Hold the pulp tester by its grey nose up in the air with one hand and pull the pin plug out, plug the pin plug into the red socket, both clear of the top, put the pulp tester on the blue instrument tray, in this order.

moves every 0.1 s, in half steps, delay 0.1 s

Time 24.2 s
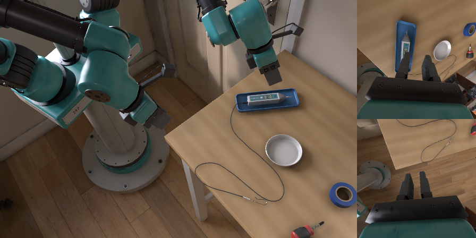C556 R471660354545589505552478417017 L545681396538588472501470405030

hold
hold
hold
hold
hold
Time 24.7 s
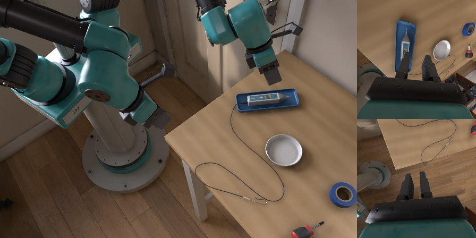C556 R471660354545589505552478417017 L545681396538588472501470405030

hold
hold
hold
hold
hold
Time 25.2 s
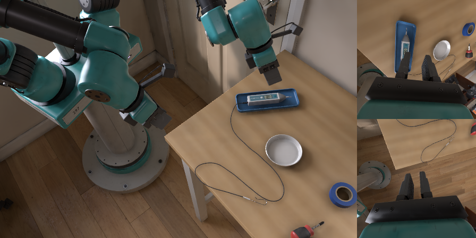C556 R471660354545589505552478417017 L545681396538588472501470405030

done
